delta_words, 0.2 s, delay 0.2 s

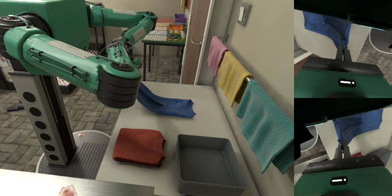R -53 447 745, 35 94 -4, 93 -35 -10, 6. L -43 449 848, 36 93 -3, -93 36 10, 4. Base. Camera 571, 1 55 84, 100 -3 0

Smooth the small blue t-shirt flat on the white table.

R left 1 up 9 tipright 1 close 1 L left 2 up 9 tipright 1 close 4 B500500500
